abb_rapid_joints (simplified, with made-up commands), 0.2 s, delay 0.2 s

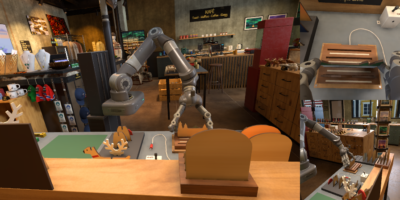R joints -52 46 -70 126 3 28 151, 502 -222 79, 7 -64 -77, -99 -11 0, 133, tips 0 -80 177, 30 101 174, 0 76 179, -30 96 176. Torso joints 727. Base. Camera 504 -911 454, -26 91 -32, 97 25 -8
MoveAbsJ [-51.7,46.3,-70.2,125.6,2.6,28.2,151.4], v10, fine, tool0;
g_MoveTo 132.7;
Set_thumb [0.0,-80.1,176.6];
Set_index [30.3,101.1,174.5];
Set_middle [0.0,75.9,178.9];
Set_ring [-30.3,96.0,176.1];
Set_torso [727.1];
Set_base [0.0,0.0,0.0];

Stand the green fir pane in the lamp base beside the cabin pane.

MoveAbsJ [-50.8,47.2,-68.9,125.7,3.6,27.0,151.8], v40, fine, tool0;
g_MoveTo 117.8;
Set_thumb [0.0,-45.6,179.2];
Set_index [30.3,107.6,169.9];
Set_middle [0.0,22.7,177.1];
Set_ring [-30.3,95.9,176.3];
